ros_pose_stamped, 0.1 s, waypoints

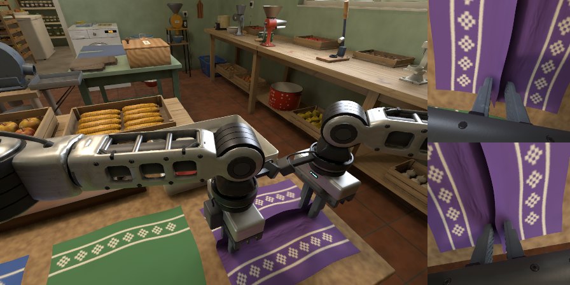R 364 -281 793, 0 0 -100, 98 19 0, 18. L 330 -93 793, 0 -1 -100, -98 -18 0, 21. Base. Head -12 35. Camera 125 -18 1166, 80 -17 -57, -21 -98 0
right_pose: {position: {x: 0.3640, y: -0.2810, z: 0.7931}, orientation: {x: 0.636, y: 0.772, z: -0.001, w: 0.000}}
right_gripper: {position: 0.0176}
left_pose: {position: {x: 0.3303, y: -0.0933, z: 0.7932}, orientation: {x: 0.769, y: -0.639, z: 0.003, w: 0.001}}
left_gripper: {position: 0.0210}
base: {forward: 0.0000, left: 0.0000, turn_left: 0.000}
head: {pan: -0.209, tilt: 0.610}

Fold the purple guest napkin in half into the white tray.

right_pose: {position: {x: 0.3641, y: -0.2813, z: 0.7901}, orientation: {x: 0.637, y: 0.771, z: -0.003, w: -0.002}}
right_gripper: {position: 0.0146}
left_pose: {position: {x: 0.3307, y: -0.0932, z: 0.7901}, orientation: {x: 0.771, y: -0.637, z: 0.000, w: -0.003}}
left_gripper: {position: 0.0179}
base: {forward: -0.0001, left: 0.0001, turn_left: 0.000}
head: {pan: -0.206, tilt: 0.610}
